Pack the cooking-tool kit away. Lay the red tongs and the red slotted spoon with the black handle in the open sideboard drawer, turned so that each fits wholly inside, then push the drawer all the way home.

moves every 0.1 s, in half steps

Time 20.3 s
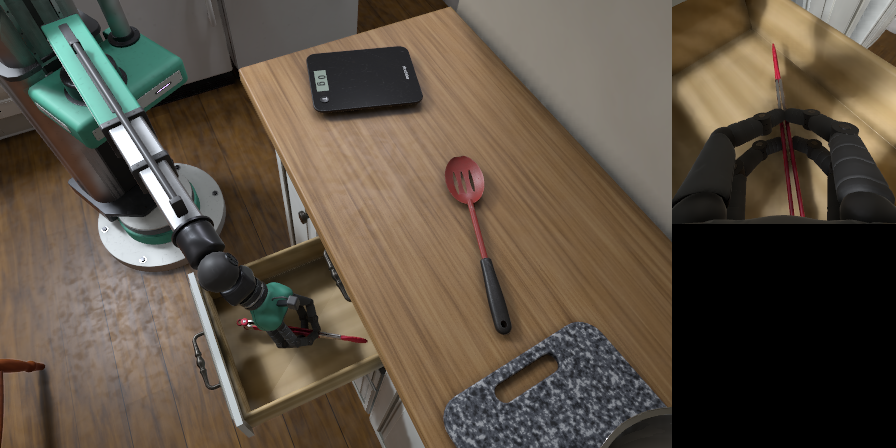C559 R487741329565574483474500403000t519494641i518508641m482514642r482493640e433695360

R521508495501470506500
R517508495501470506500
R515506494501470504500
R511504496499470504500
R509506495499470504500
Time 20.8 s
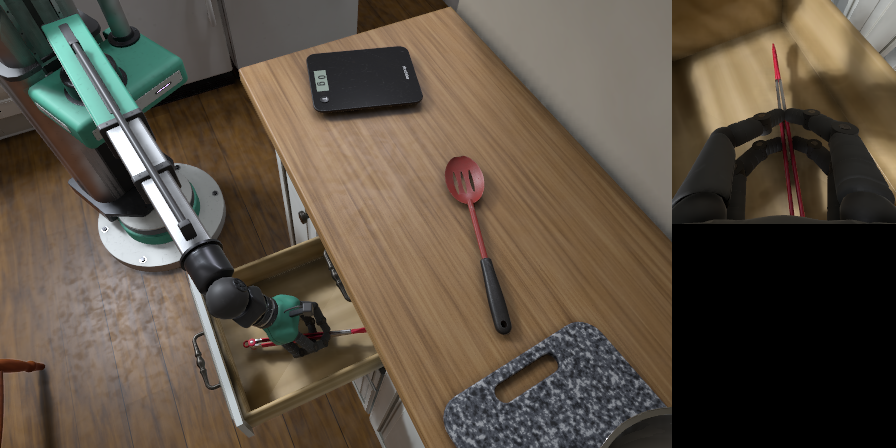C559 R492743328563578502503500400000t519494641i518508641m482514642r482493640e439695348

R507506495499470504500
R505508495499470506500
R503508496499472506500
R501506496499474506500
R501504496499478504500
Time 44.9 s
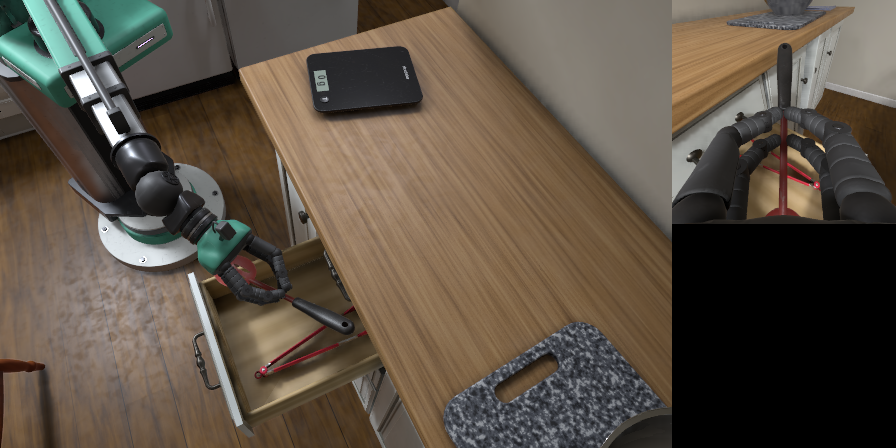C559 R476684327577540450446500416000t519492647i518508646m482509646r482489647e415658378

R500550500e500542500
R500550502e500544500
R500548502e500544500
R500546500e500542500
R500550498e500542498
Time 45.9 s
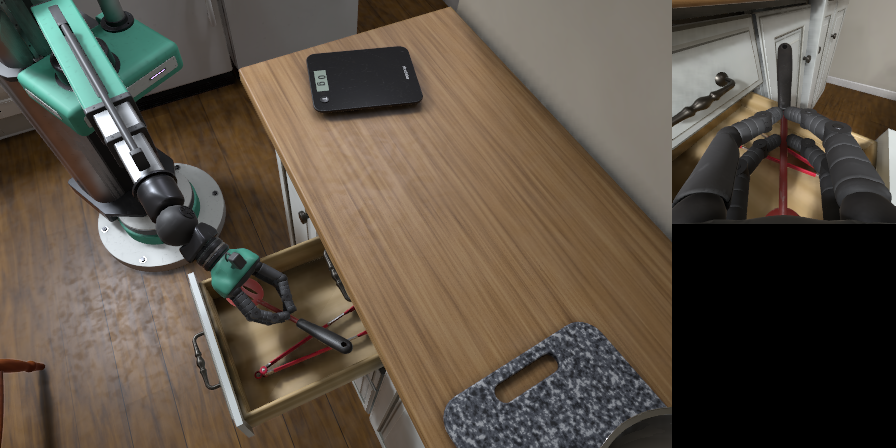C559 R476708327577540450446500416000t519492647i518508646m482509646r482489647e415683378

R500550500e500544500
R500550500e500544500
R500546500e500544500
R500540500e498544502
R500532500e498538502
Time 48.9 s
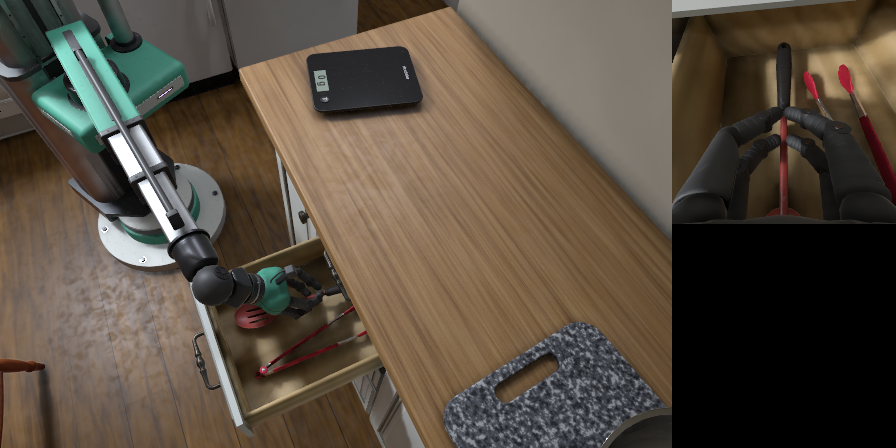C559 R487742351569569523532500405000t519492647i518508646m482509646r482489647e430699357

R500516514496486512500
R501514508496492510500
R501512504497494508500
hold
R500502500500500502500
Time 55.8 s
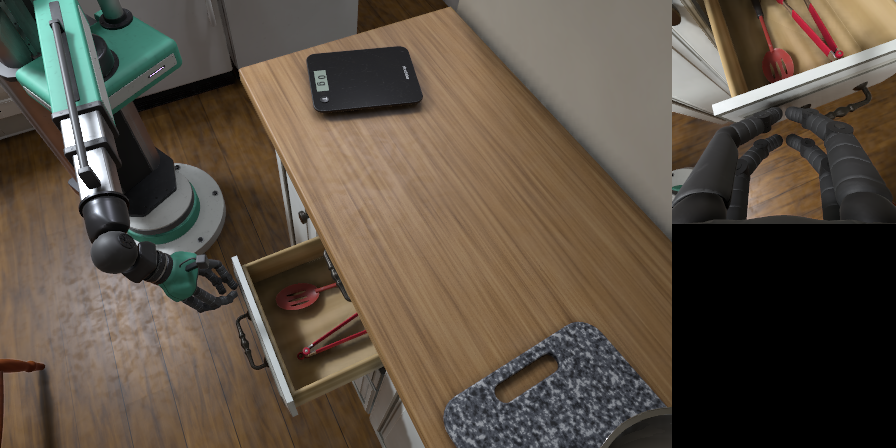C559 R445729347561579505508500400002t518491646i518510646m482509647r482491647e397681367

R570498532
R568498531
R568500529
R570500532
R570500532t501498501
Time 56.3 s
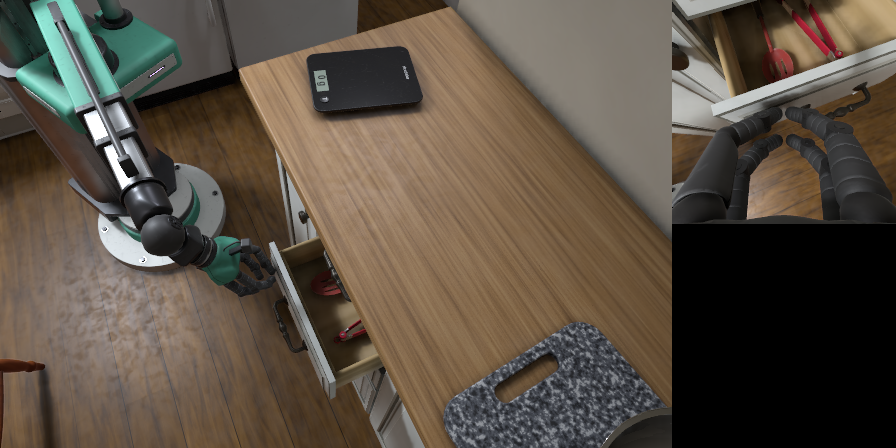C559 R464729355561579505508500400002t518491646i518510646m482509647r482491647e413681374

R568498531
R566498529
R562500528
R555500525
R547500522
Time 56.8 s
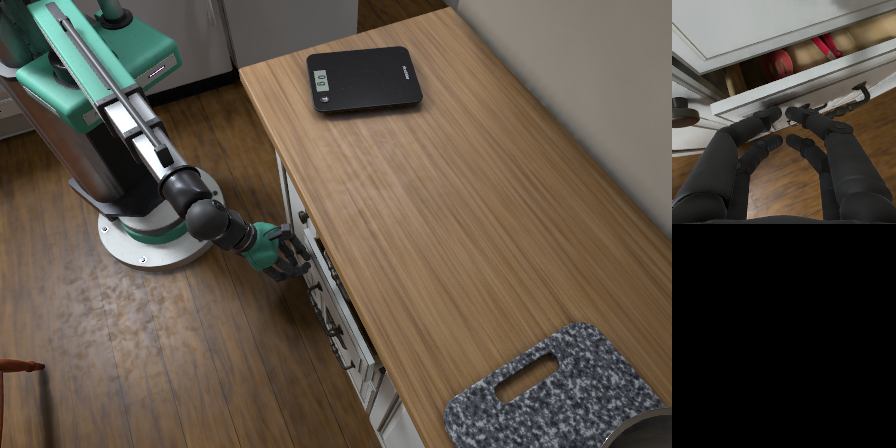C559 R481729363561579505508500400003t519490647i518510646m482509647r482491647e428681380

R540500519
R530500513t500499500
R521500509
Rt499500500
hold
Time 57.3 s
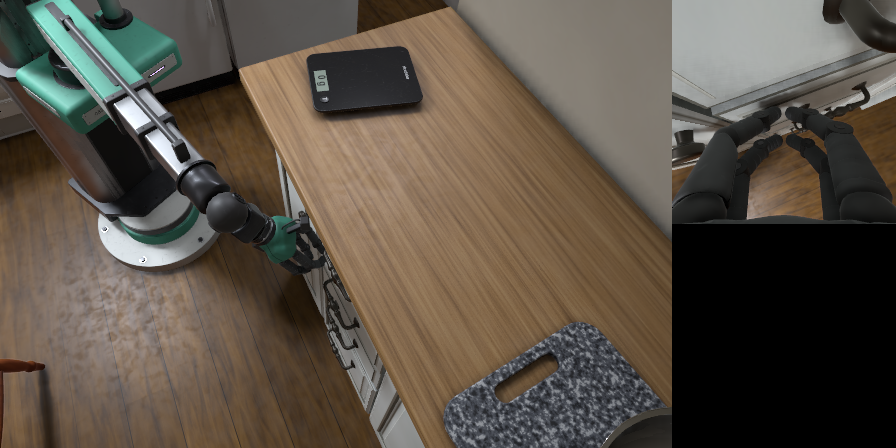C559 R489729367561579505508500400004t519490647i518510646m482509647r482491647e434681382

R500500500
Rt500501500
hold
R502500500
R504500501
R506500503
R506500503
R506500503
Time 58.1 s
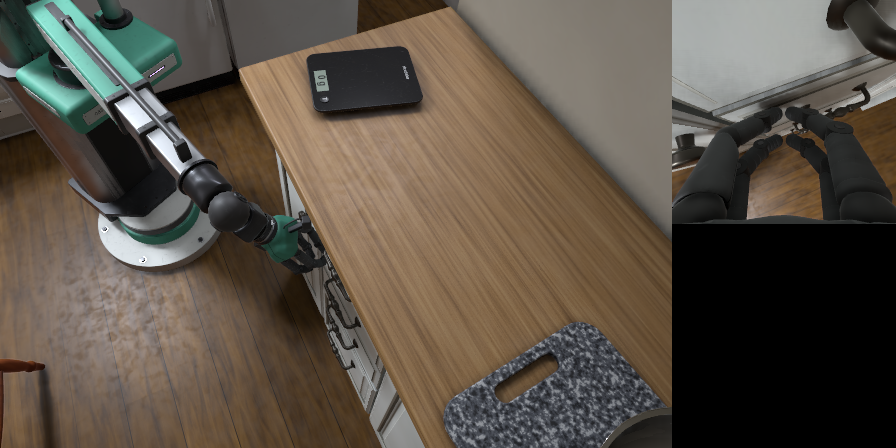C559 R489729367561579505508500400002t518491647i518510646m482509647r482491647e435681383

hold
R506500501t501499500
R506500501
R508500503t501498500
R510500504
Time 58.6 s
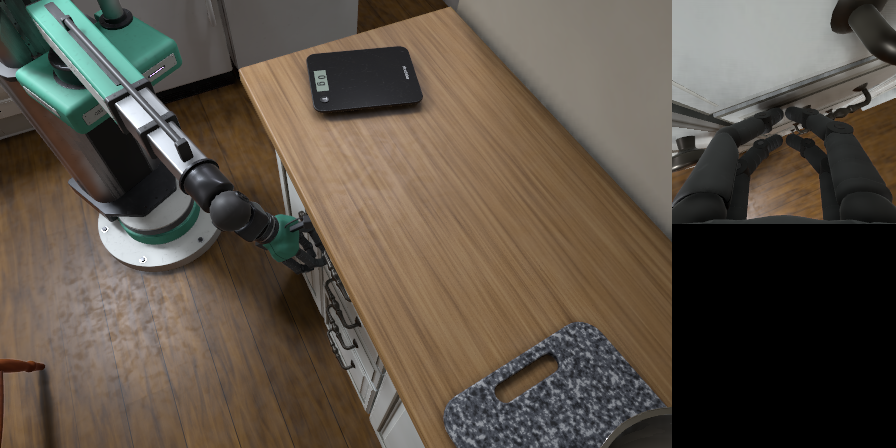C559 R490729368561579505508500400001t517493645i518510646m482509647r482491647e436681383

R500500500t502496501
Rt502495502
Rt502496502
R502500500t502496502
hold
Rt501496502
Rt501492502i500503500m500503500r500497500
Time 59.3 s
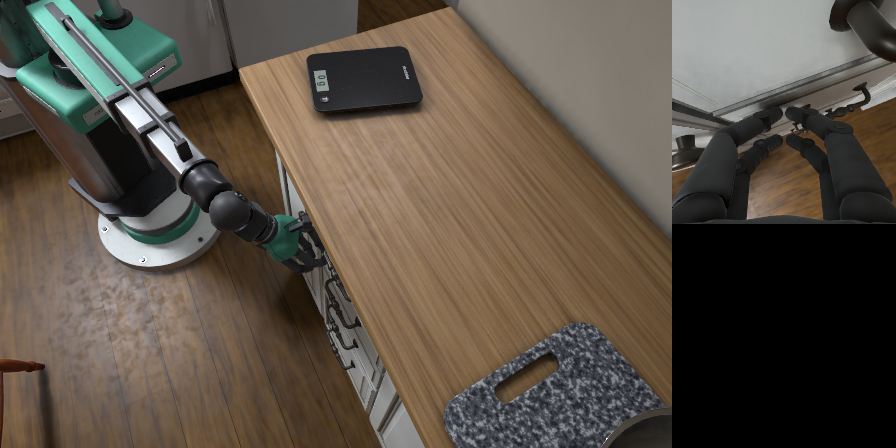C559 R490729367561579505508500400002t519492646i518510646m482510647r482490647e435681383

R494498499500500498500t501482502i500511500m500512500r500489500
R482496499501500496500t501472501i500518500m500518500r500482500
R462492498499500494500t500473500
R444488495499500492500t500482499
R426486492502500490500t499501500
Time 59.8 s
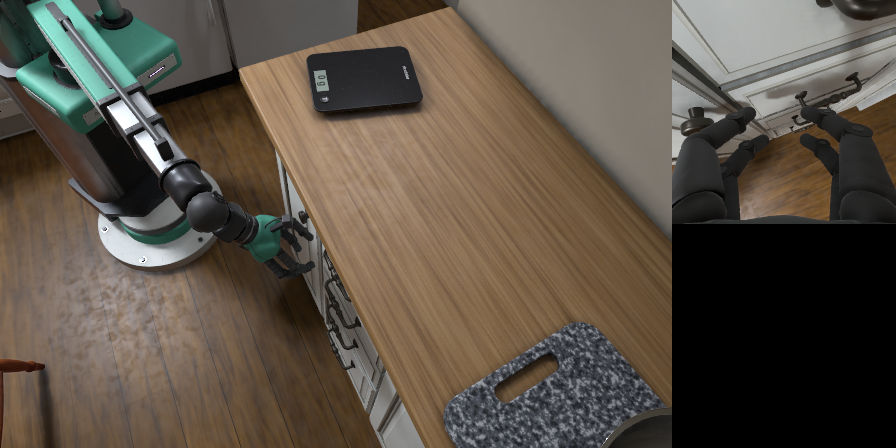C559 R480727366566575505508500400051t519460646i518527646m482527647r482473647e426681383

R418484493502500488500t499509500
R420482493500500488500t499511500
R432484495500500490500
R448490494501500492500
R466492494
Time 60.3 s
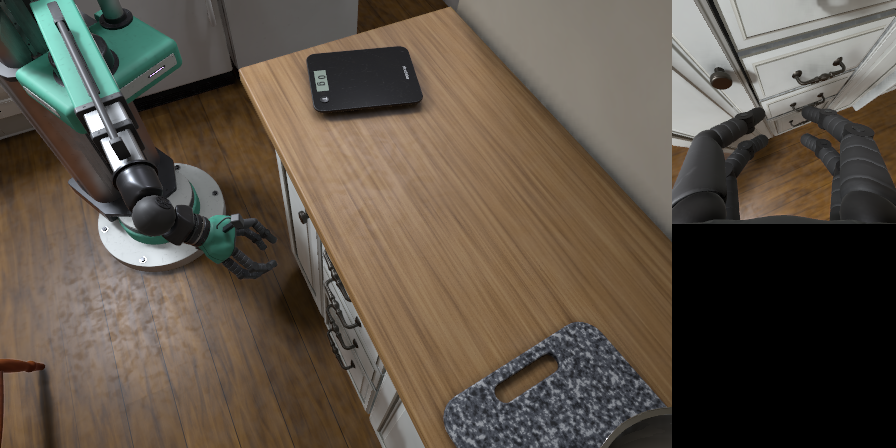C559 R462723365572569505508500400040t518472647i518528646m482528647r482472647e405681383

R482496497500500498500
hold
hold
hold
hold
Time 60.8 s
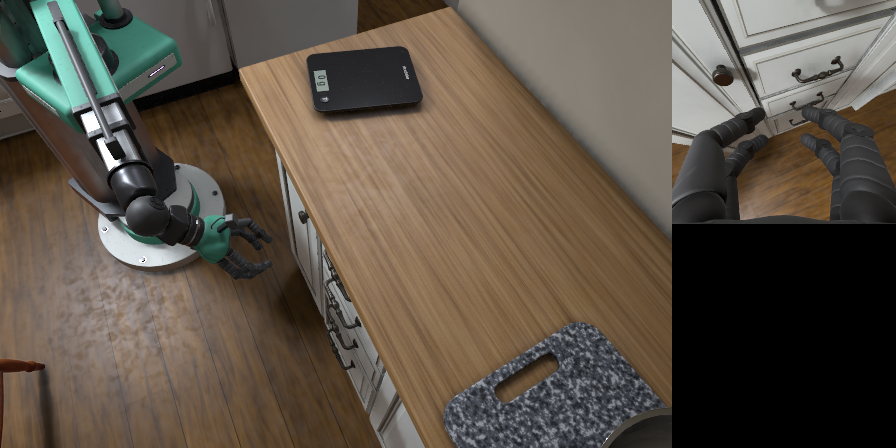C559 R461722364573568506508500400040t518472647i518528646m482528647r482472647e403680383

hold
hold
hold
hold
hold
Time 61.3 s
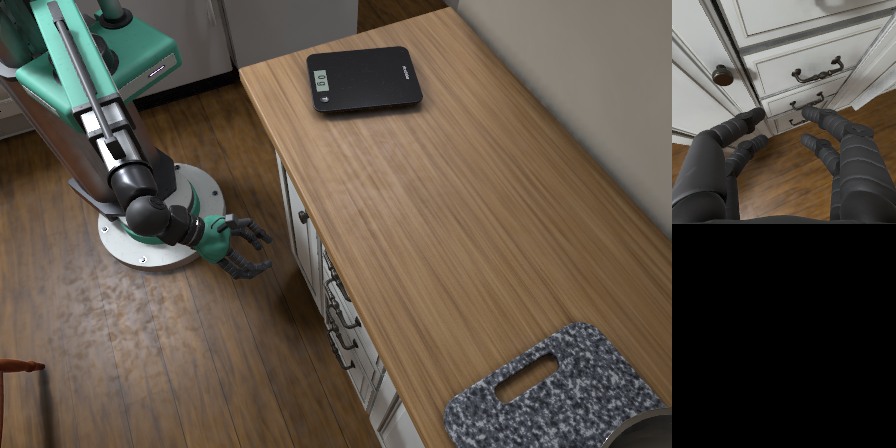C559 R461722364573568505508500400040t518472647i518528646m482528647r482472647e403680383

done
